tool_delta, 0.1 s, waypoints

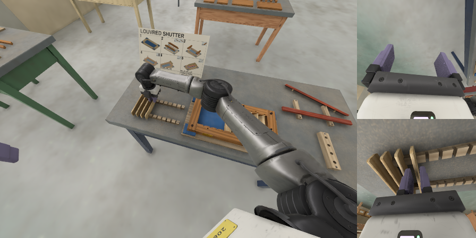R -149 543 453, 0 100 0, 96 0 -29, 18. L -457 298 43, 0 100 0, 84 0 55, 94. Base. Head -33 60. Camera 588, 0 87 50, 100 0 0

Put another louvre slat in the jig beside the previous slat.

R500500512501500500500 L500500500 B500500500 E501500
